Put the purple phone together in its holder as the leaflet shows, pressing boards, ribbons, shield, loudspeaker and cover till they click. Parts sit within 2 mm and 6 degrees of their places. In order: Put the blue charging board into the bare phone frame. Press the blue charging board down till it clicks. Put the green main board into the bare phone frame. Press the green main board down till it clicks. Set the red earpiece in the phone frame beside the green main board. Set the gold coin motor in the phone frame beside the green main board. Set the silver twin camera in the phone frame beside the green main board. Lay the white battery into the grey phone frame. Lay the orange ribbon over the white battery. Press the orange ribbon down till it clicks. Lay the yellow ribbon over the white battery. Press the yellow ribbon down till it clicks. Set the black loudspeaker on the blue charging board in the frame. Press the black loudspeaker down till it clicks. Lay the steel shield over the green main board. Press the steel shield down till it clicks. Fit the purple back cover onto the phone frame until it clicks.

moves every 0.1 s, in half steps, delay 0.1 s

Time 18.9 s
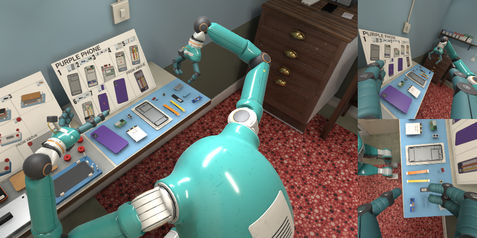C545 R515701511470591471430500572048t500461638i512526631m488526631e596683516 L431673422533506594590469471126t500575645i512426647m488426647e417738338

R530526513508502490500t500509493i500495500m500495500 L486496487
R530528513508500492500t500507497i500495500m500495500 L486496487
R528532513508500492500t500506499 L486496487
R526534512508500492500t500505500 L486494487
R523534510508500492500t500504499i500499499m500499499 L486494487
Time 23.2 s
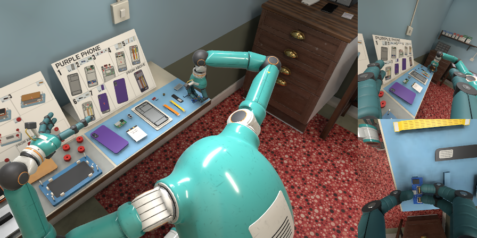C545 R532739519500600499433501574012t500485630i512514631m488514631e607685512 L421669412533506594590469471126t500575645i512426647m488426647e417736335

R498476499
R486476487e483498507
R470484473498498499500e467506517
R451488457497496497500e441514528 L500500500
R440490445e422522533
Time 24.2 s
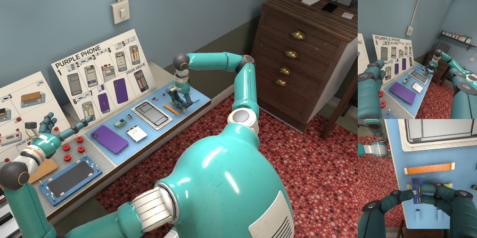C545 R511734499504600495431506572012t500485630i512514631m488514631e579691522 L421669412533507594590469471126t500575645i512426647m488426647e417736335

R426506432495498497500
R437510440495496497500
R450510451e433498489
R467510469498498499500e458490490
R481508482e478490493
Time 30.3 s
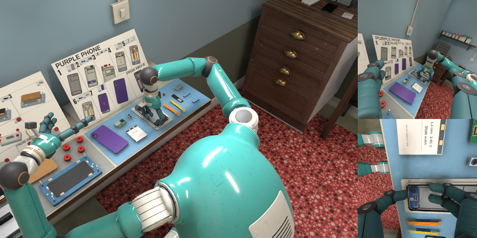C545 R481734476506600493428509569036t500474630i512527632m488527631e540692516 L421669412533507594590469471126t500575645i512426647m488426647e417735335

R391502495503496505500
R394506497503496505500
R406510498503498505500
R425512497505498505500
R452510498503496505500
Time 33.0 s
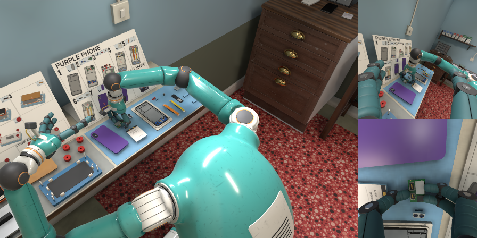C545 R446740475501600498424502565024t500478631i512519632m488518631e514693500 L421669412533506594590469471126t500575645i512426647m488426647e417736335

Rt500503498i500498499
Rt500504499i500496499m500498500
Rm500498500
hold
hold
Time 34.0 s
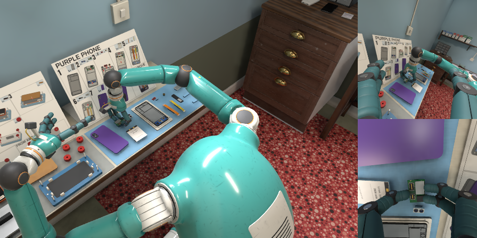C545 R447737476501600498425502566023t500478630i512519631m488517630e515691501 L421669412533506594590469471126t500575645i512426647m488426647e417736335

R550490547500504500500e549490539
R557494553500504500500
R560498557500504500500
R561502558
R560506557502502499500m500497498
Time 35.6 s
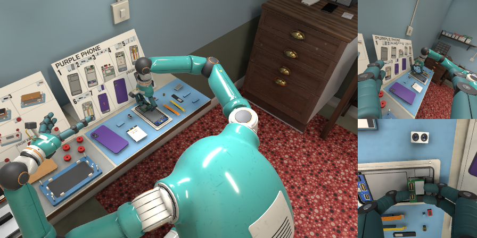C545 R473738501500600500429500571023t500478630i512519631m488517630e544693518 L421669412533506594590469471126t500575645i512426647m488426647e417736335

R498506501
R498504501498500501500
R500504500
hold
hold
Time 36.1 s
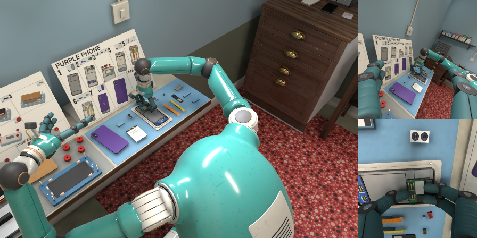C545 R473739501500600499429501571023t500478630i512519631m488517630e544694518 L421669412533506594590469471126t500575645i512426647m488426647e417736335

Rt500502499i500497499m500498499
Rt500501500i500499500m500499500
Rt500499500i500501500m500501500
Rt500498500i500502500m500503500
Rt500496500i500504500m500504500
Rt500496500i500505500m500504500
Rt500496500
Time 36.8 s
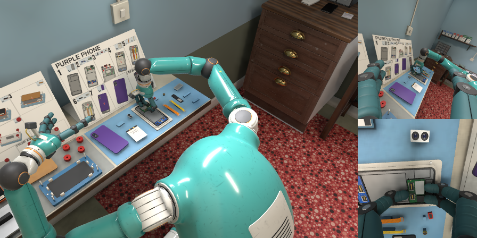C545 R473739501500600499429501571028t500475630i512521631m488520630e544694518 L421669412533506594590469471126t500575645i512426647m488426647e417736335

Rt500499500
Ri500502501
Ri500502501
hold
R500496500i500502501e502490499
R502494499
R510490489494500493500m500502500
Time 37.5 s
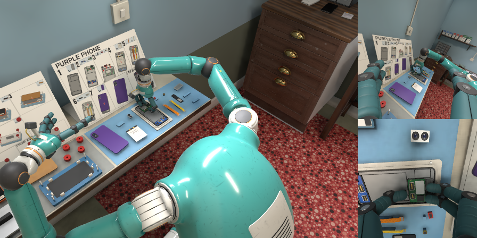C545 R473739501500600499429501571032t500473630i512524631m488521630e544693518 L421669412533506594590469471126t500575645i512426647m488426647e417736335

R522490480489500488500t500501500i500500499
R521492478489500488500i500499499
R517498485492500492500
R508500492t500501500
hold
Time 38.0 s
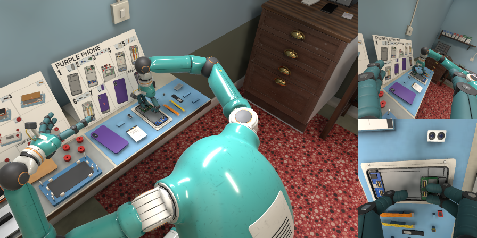C545 R477737496508599491429511570032t500474630i512524631m488523630e544692518 L421669412533506594590469471126t500575645i512426647m488426647e417736335

hold
hold
R500504500
R500508500
R500510500
R500508500
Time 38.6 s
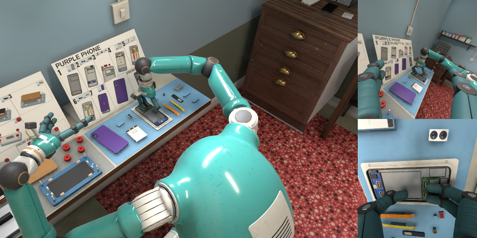C545 R477738496508599491429511570032t500475630i512524630m488523630e544693518 L421669412533506594590469471126t500575645i512426647m488426647e417736335

R499508498
R499510498m500501501
R501512498498500499500
R502514499i500501502
R502518499
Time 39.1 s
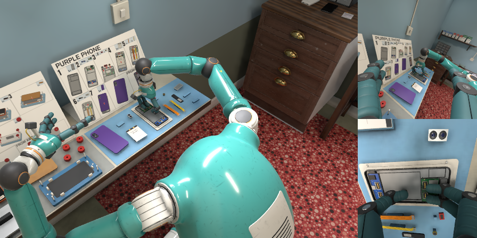C545 R477739496507599491430511570031t500475630i512523629m488523629e544693518 L421669412533506594590469471126t500575645i512426647m488426647e417736335

R501520498i500502503
R501520498499500496500m500503503
Ri500503505
Rm500504504
Ri500504505
Rm500505505
Ri500505506
R503524497m500506505
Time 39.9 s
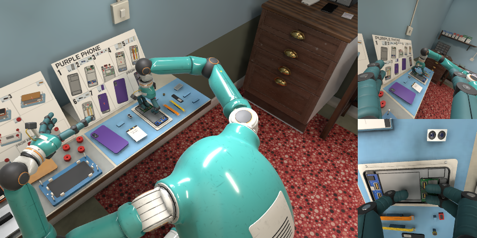C545 R477739496506599492430510571030t500475630i512522629m488522629e544693518 L421669412533506594590469471126t500575645i512426647m488426647e417736335

Ri500506506
R501528498m500506505
Ri500506506m500507505
Ri500507506
hold
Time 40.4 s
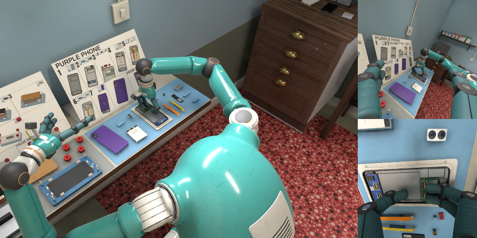C545 R477739496506600492430509571030t500475630i512522630m488522630e544694518 L421669411533506594590469471126t500575645i512426647m488426647e417736335

Ri500508506m500508505
R501526498t500501500i500504504m500504503
R501516498t500503499i500500501m500499501
R501506498t500504498i500498500m500498500
R501496498
R501486498497496497500i500498500m500498500
R501482504499486498500t500502500
R503486510500472500500t500499502i500501501m500501501e501474498
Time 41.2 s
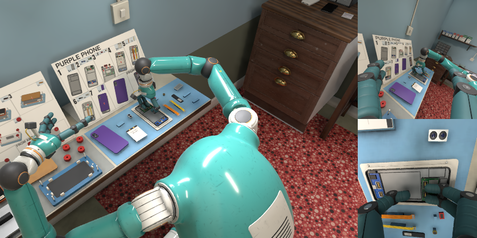C545 R477738496508599491429512570025t500479628i512521630m488521630e544693518 L421669412533506594590469471126t500575645i512426647m488426647e417736335

R503490518502458501500i500501501e506472498
R504488524502448501500t500498501e508482500
R505492528501440502500
R504494532501436502500
R505498534501436504500
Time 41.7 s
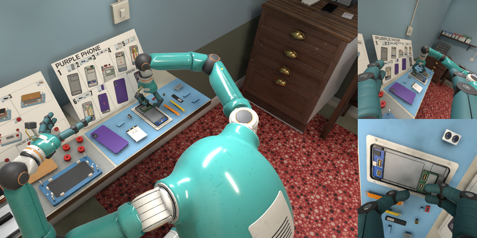C545 R478734501508600496407509537026t500478630i512521630m488521631e545689518 L421669412533506594590469471126t500575645i512426647m488426647e417735335

R504500532501436504500
R504502532499434502500
R504502532499434502500
R504506532499436502500e520500505
R506508531497436503500
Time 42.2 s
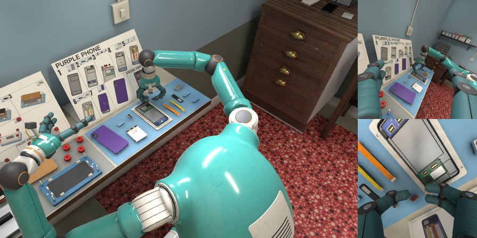C545 R479734510505600500403504478027t500478630i512521630m488521631e549690519 L421669412533506594590469471126t500575645i512426647m488426647e417736335

R504510530497436503500
R504514530497438503500
R504516524497446503500
R502516516498456501500
R502512508498468501500
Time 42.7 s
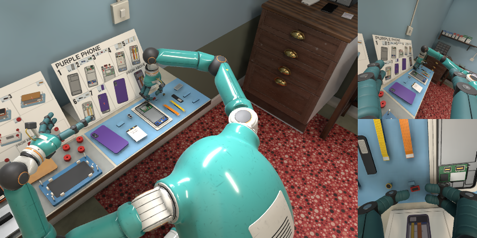C545 R480737518500600499429500429027t500478630i512521630m488521631e553692520 L421669412533506594590469471126t500575645i512426647m488426647e417736335

R501508504498480501500
R501504502500490500500
hold
hold
R502500499501500502500t500496500i500504500m500504500
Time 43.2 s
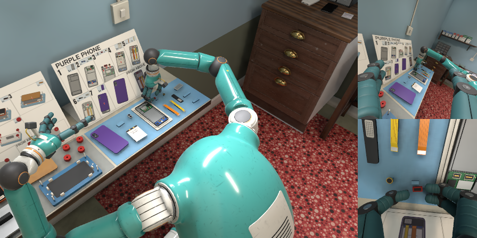C545 R481739519500600499442499418027t500478630i512521630m488521631e554694521 L421669412533506594590469471126t500575645i512426647m488426647e417736335

R502498499501500504500t500493500i500507500m500507500
hold
hold
hold
hold
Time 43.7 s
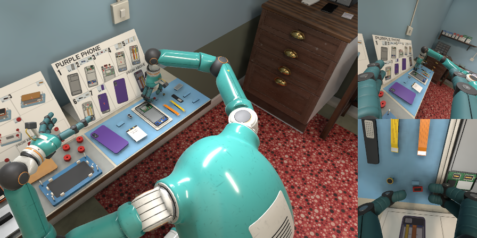C545 R481739519498600499442498418039t500471629i512527631m488528631e555694521 L421669412533506594590469471126t500575645i512426647m488426647e417736335

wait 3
R497502513
R494504524
R495508520
R498510507501500502500
R498510501
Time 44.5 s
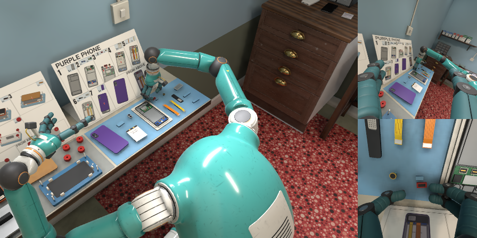C545 R480740522498600499442498418041t500470630i512528631m488528631e554694521 L421669412533507594590469471126t500575645i512426647m488426647e417736335

R501506502
R506504507
R509502512
R510500516
R511500518
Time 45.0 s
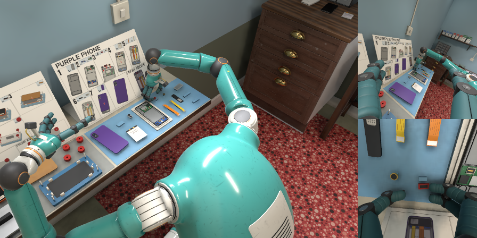C545 R481742524497600499442498418041t500470630i512528631m488528631e555695521 L421669412533506594590469471126t500575645i512426647m488426647e417736335

R512500515
R512500515
R507500513
R504500507
R500498500
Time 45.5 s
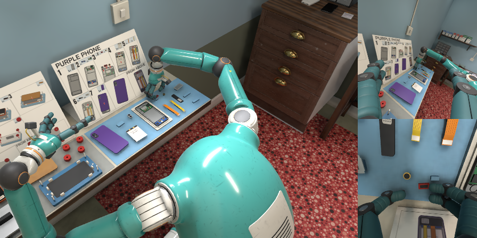C545 R484742528497600500442498418041t500470630i512528631m488528631e558695522 L421669412533506594590469471126t500575645i512426647m488426647e417736335

R499496496
R497490495
R497486497
R498490499
hold
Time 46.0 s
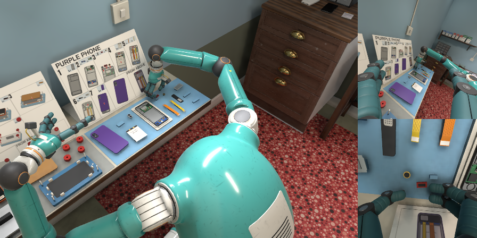C545 R483740528497600500442498418041t500470630i512528631m488528631e557694522 L421669412533506594590469471126t500575645i512426647m488426647e417736335

hold
hold
R499500498500514500500t500510500i500492500m500491500e502494499
R499498498500530500500t500513500i500488500m500488500
R501496498500546500500i500488500m500488500
R501498498499556498500t500499499i500500499m500500499
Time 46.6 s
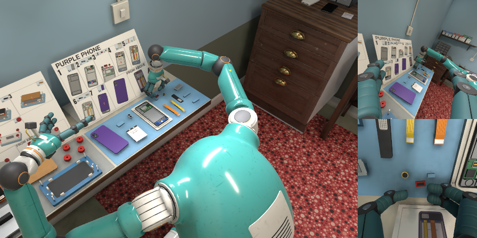C545 R483739527497600500434498425028t500477630i512523631m488522631e557693521 L421669412533506594590469471126t500575645i512426647m488426647e417736335

R501498496500562500500t500496500i500498500m500497500
R501498496500566500500t500499500i500498500m500498500e502492499
R503500495500570500500t500503500
R501500496500570500500t500505500i500497500
R501498496500568500500t500502499m500498499
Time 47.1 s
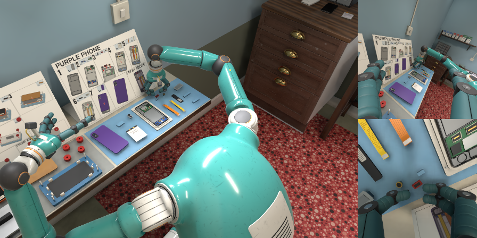C545 R483739526499600500404499473020t500480630i512517631m488516631e557692521 L421669412533507594590469471126t500575645i512426647m488426647e417736335

R500500494500568500500t500503500m500499500
R500502494500568500500t500501499i500499499m500498499
R501502496500564500500t500501500i500500501m500500501e504492499
R501500498500556500500i500500501m500501500
R501500498500546500500m500501500
